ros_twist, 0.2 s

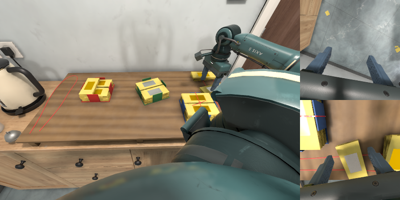R 229 -587 918, 1 0 -100, 86 -51 1, 73. L 248 398 1042, -1 0 -100, -87 50 0, 76. Base. Head -45 45. Camera 87 -57 1278, 50 -50 -71, -71 -71 0

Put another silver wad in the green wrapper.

right_twist: {linear: {x: -0.010, y: 0.004, z: -0.112}, angular: {x: 0.00, y: 0.01, z: 0.30}}
right_gripper: {position: 0.073}
left_twist: {linear: {x: 0.000, y: 0.000, z: 0.000}, angular: {x: 0.00, y: 0.00, z: 0.00}}
left_gripper: {position: 0.076}
cmd_vel: {linear: {x: 0.000, y: 0.000}, angular: {z: 0.00}}
head: {pan: 0.00, tilt: 0.00}
